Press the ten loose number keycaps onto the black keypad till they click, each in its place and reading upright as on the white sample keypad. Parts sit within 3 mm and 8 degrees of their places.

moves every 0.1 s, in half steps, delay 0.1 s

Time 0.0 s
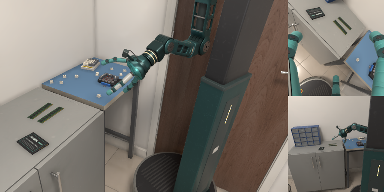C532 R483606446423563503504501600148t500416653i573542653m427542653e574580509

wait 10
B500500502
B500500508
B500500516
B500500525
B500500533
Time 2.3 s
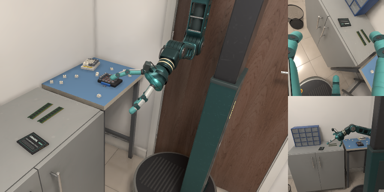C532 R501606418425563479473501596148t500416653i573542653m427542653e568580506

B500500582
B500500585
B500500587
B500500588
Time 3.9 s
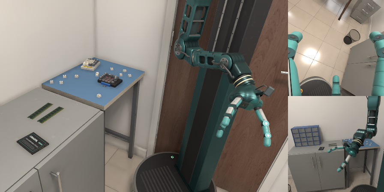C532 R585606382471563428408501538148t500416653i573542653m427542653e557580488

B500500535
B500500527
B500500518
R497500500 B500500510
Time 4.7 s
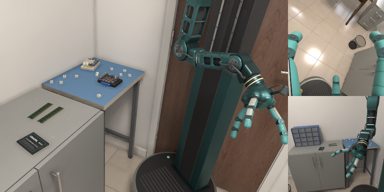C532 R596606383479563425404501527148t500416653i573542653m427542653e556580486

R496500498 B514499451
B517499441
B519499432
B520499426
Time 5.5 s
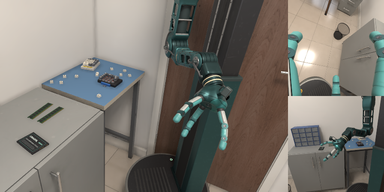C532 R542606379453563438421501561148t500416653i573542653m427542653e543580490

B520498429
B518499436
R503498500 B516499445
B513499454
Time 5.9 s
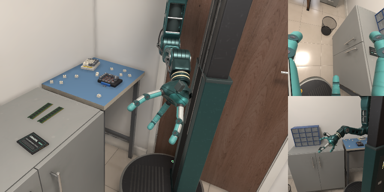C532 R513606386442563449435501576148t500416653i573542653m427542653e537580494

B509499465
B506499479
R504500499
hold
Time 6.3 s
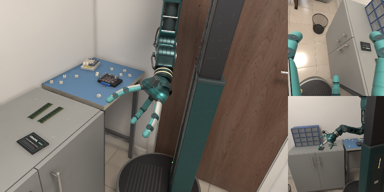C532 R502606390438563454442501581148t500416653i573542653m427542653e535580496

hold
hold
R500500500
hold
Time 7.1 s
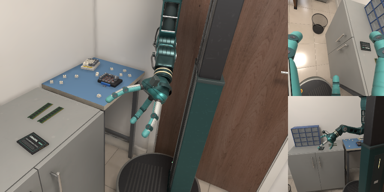C532 R502606390437563454442501581148t500416653i573542653m427542653e535580496

R500510500e500512500
R500524500e500524500
R500534500e500536500
R500542500e500540500
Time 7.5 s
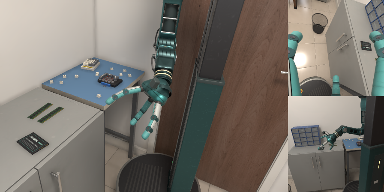C532 R502609390437563454442501581148t500416653i573542653m427542653e535585496

R500552500e501542502
R500552500e500542503
R500546500e500542500
R500542500e500542500
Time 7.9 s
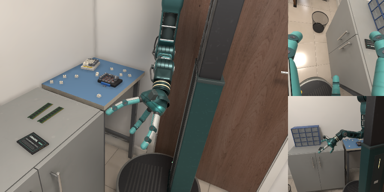C532 R502620390437563454442501581148t500416653i573542653m427542653e535593496

R500542500e500542500
R500540500e500542500
R500542500e500542500
R500540500e500542500
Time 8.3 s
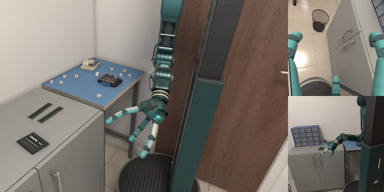C532 R502627390437563454442501581148t500416653i573542653m427542653e535600496

R500542500e500542500
R500540500e500542500
R500542500e500542500
R500540500e500542500
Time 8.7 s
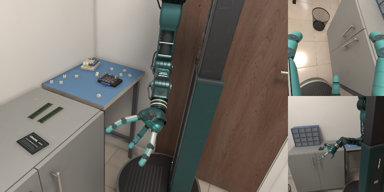C532 R502636390437563454442501581148t500416653i573542653m427542653e535609496

R500542500e500542500
R500540500e500542500
R500540500e500542500
R500542500e500542500
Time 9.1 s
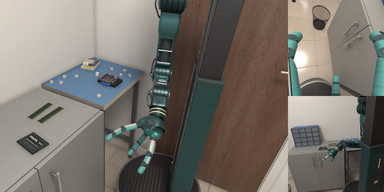C532 R502646390437563454442501581148t500416653i573542653m427542653e535619496

R500540500e500542500
R500538500e500542500
R500532500e500542500
R500524500e499536498
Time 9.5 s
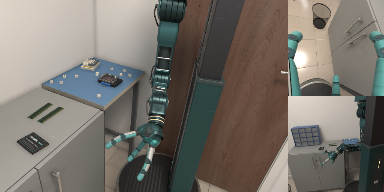C532 R502654390437563454442501581148t500416653i573542653m427542653e535628496

R500512500e500520500
hold
hold
hold
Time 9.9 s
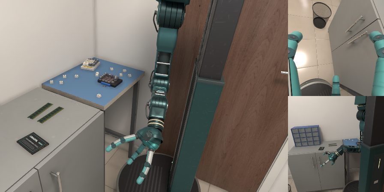C532 R502656390437563454442501581148t500416653i573542653m427542653e535631496

hold
R482486500502500509500t500504500i497498500m503498500
R460468500507500520500t500509500i492495500m508495500
R431458499514500535500t500512500i490494500m510494500
R408456500522500547500t500510500i491495500m509495500
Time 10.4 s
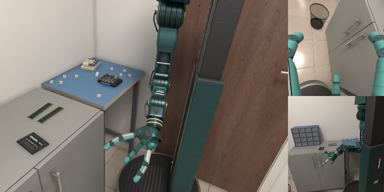C532 R498653390433560455442496581143t500420653i569540653m431540653e535631494

R391456501527500556500t500507500i491495500m509495500
R386456505531500558500t500505500i491495500m509495500
R387458509536498558500t500505500i491495500m509495500
R390458512542498556500t500506500i491495500m509495500
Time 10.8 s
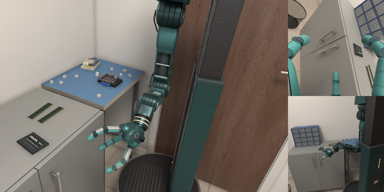C532 R477643391415539464449461577117t500431653i557533653m443533653e534631487

R391460517545498553500t500507500i490495500m510494500
R395462518547496549500t500508500i490494500m510494500
R399466523552496545500t500508500i490494500m510494500
R400470527556496541500t500508500i490494496m510494496
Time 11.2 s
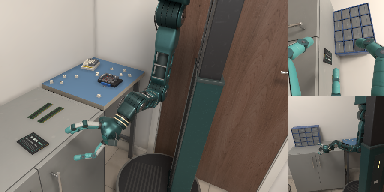C532 R454634394406515470470424557095t500440653i546527653m454527653e531631479

R404476532558496537500t500508499i490494491m510494491
R406480535560496533500t500508499i490494487m510494487
R407484539563496528500t500510498i490494487m510494487
R407490545566496522500t500512493i490494492m510494492
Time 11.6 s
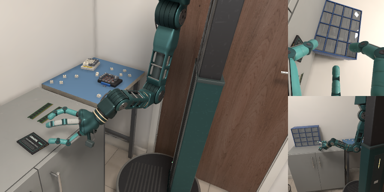C532 R434629401405501470493402520068t500450652i533519645m467519645e525630473

R411498552567498517500t500511490i490494496m510495496
R413502561567498511500t500512487m506497499
R416506568568498505500t500511490m505497499
R420510576569498501500t500509494
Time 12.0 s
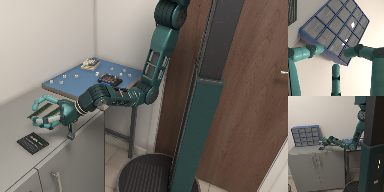C532 R412628413405505468507406467038t500466640i521512636m479512636e514627468

R425514588569498494500t500507498
R430518596568500490500t500505500
R436520604565500484500t500499501
R446522609563500481500t500500499i495497498m504498498
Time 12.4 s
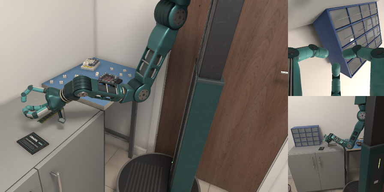C532 R399631429406521472505428431030t500475636i520511636m481511636e507625468

R454520615560502475500t500503500i500500501m500500501
R463520618556504473500t500504499i498499499m502499499
R473518620551504470500t500506498i496498498m504498498
R483518622548506467500t500501500i501501500m498501500
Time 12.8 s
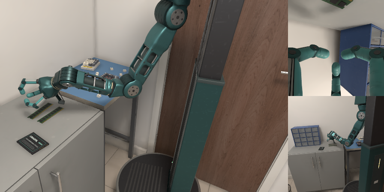C532 R389636453412545487496464407027t500477636i518510636m482510636e497622469

R493514624545506464500
R500512623541506462500m497502502
R508508624539506462500
R516506623536508462500
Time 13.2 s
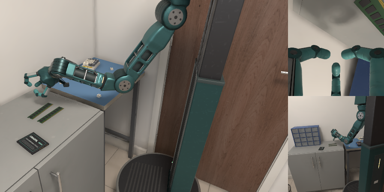C532 R387640480426567508487497401027t500478636i519511636m481511636e490618474

R524504621533508459500
R531500620529510457500
R540498618526510454500
R546494616524512454500
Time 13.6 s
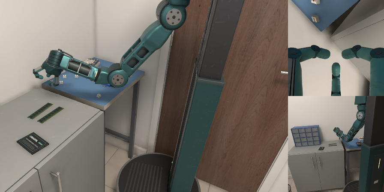C532 R393641506449581528486525404028t500478636i519511636m481511636e483615479

R552492611521512453500
R555490605519512455500
R555492592515512459500
R550494578511510464500
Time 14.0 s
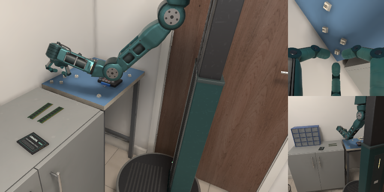C532 R404640530481588544489543410028t500478636i519511636m481511636e478611486

R539504556508508472500
R528512536504506480500
R514510517502504490500
hold
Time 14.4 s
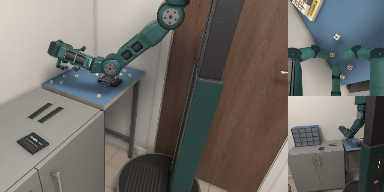C532 R414641543503587550494550413028t500478636i519511636m481511636e476609492

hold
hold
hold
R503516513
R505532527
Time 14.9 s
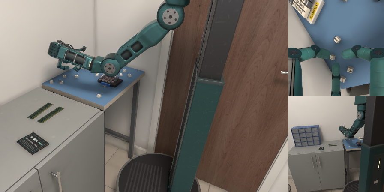C532 R414641543503587550494550414028t500478636i519511636m481511636e476608492

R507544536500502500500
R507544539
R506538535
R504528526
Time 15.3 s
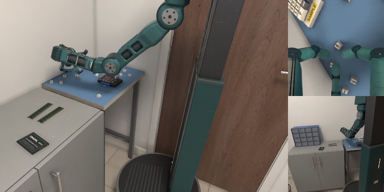C532 R415649551504587550493550414028t500478636i519511636m481511636e477609495

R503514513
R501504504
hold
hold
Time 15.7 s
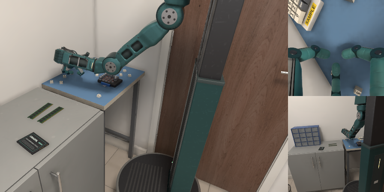C532 R416652553504587550493550414028t500478636i519511636m481511636e477609496

R494484505
R488472513
R478482524500498500500
R472504529499494498500
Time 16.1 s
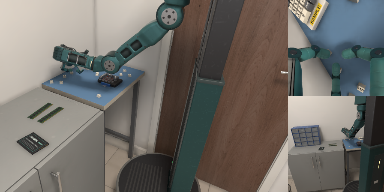C532 R414649555504587550493550414028t500478636i519511636m481511636e476608497

R475516526
R485518516
R494514505
hold
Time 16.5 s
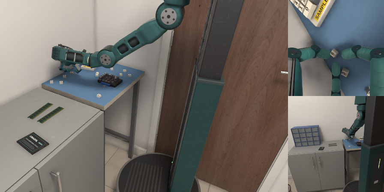C532 R410652559503587549496550413028t500478636i519511636m481511636e471602500

hold
hold
R497486503500494500500
R495476507500486500500
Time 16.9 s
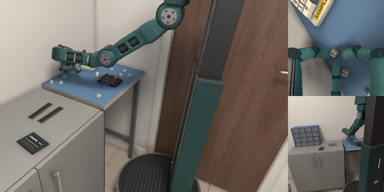C532 R410652559503587550496550413028t500478636i519511636m481511636e471602500

R489484512500474500500
R486500514500468500500
R486514514501472502500
R491520511501480502500
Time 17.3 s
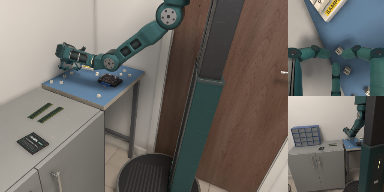C532 R407650562494587549512550414028t500478636i519511636m481511636e476607501

R494514505500488500500
hold
hold
hold
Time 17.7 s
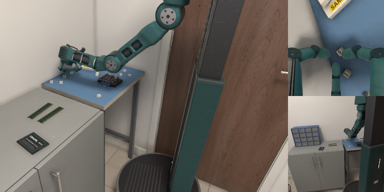C532 R406652563490587549518550415028t500478636i519511636m481511636e478609501

R500512506
R499524511
R497526515
R496522511501498502500
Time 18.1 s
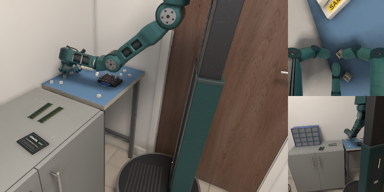C532 R406655564490587549518550415028t500478636i519511636m481511636e478608502

R498516507
R500512506
hold
hold
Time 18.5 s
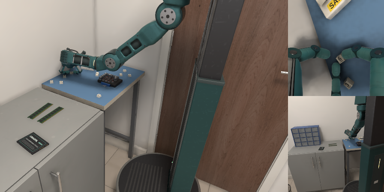C532 R405658566489586549518550415028t500478636i519511636m481511636e477607503

hold
Rt500506500i496498500m504498500
hold
Rm504498500
Rt500500499m502499499
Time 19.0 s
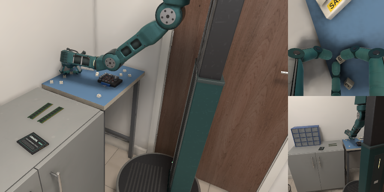C532 R405658566489586549518550415019t500483636i516509636m484509636e477607503

Rt500501499i497498499m504498498
Rt500499500i499500500m501499499
Rt500502499i497498498m504498498
hold
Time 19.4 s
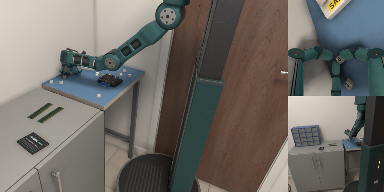C532 R405658566489586549518550415018t500483636i516509636m485509636e477607503

hold
hold
hold
R502478499500506506500m503498498
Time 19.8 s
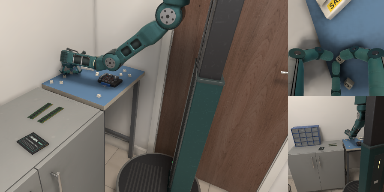C532 R405658566489586549518550415017t500485635i516509636m485509636e477607503

R506456498499514514500
R515452496498526528500m504498498
R522462495498538541500
R523472493496544548500
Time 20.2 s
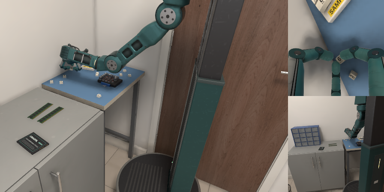C532 R407650565483585550499550414017t500485635i516509636m485509636e479609502

R525478492495546549500
R526482494493546551500
R525482495490546553500
R526486494487544553500
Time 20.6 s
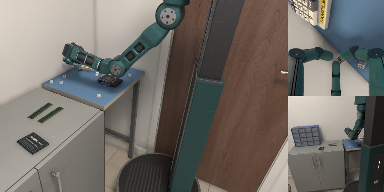C532 R412646564470579554455539419017t500485635i516509636m485509636e483613500

R526486494486544554500
R525490492484542553500
R525490492482540552500
R526490494479540552500
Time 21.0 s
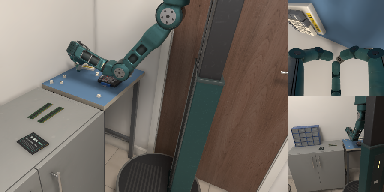C532 R417643562458570557423506436017t500485635i516509636m485509636e488617499

R526490494476538555500
R526492494473538555500
R526494494472536553500
R526492494470536552500
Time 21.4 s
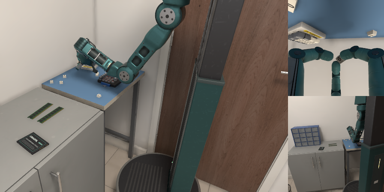C532 R422641561448562559415465462017t500485635i516509636m485509636e494620499

R526492494467534551500
R529494494465534551500
R529494494463532550500
R528494492462532548500
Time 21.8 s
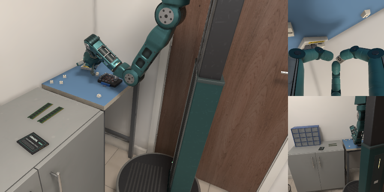C532 R427639560441555559429430495017t500485635i516509636m485509636e502624500

R526494494459530548500
R526496494456530548500
R527496495454530544500
R528496492453530543500
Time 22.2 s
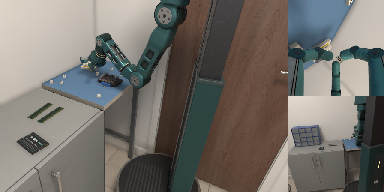C532 R433638558436551557459414531017t500485635i516509636m485509636e510626500

R528496492451530541500
R528498492449530538500
R528498492449530536500
R526498494448530534500
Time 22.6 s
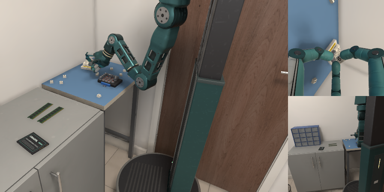C532 R439637557433552553494425566017t500485635i516509636m485509636e517628500

R526498494446532533500
R526498494445532528500
R526498491444534527500
R526500494443534525500
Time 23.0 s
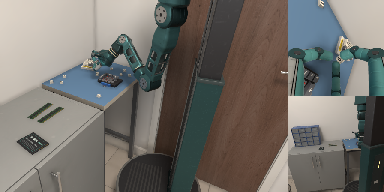C532 R444637555433557548525457587017t500485635i516509636m485509636e523630498

R526502494444536524500
R525502495446536520500
R526500494443538517500
R525502495444540514500
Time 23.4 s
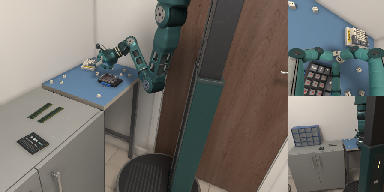C532 R450637553435564541552499585017t500485635i516509636m485509636e527630496

R523504493445540513500
R523506493447542511500
R525506495445544510500
R525508495446544507500
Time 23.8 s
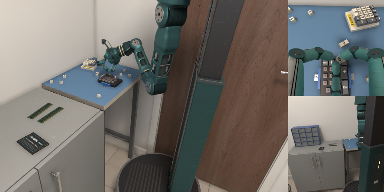C532 R455639552441575530575538555017t500485635i516509636m485509636e530631491

R523508493446546504500
R523512493449546502500
R523516493450546500500
R520518496456542501500
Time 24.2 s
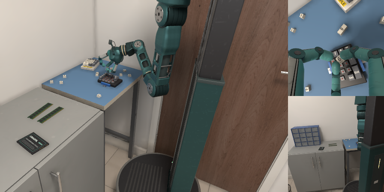C532 R460641550446582520584551517017t500485635i516509636m485509636e532631489

R517524496462538498500
R513532497472528498500
R507534496483518499500
R504524499492508499500
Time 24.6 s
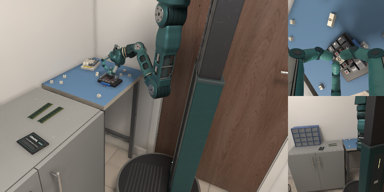C532 R463646550450586512584551483017t500485635i516509636m485509636e533631486

hold
hold
hold
R500504500504498499500
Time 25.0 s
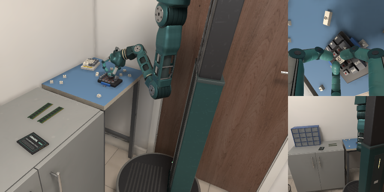C532 R464648550451586511584550480017t500485635i516509636m485509636e534631485

R502508499509498498500
R502512499
R500514500
R500514500
